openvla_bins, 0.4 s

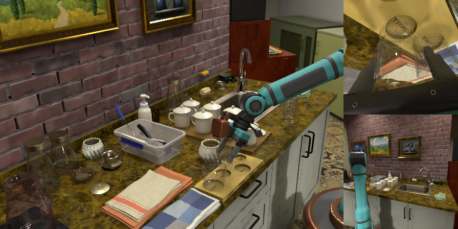R 205 157 1330, -45 88 16, 37 34 -86, 73. Base. Camera 1549, -5 -92 -38

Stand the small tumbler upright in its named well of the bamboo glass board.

126 135 126 128 126 128 146 128 128 128
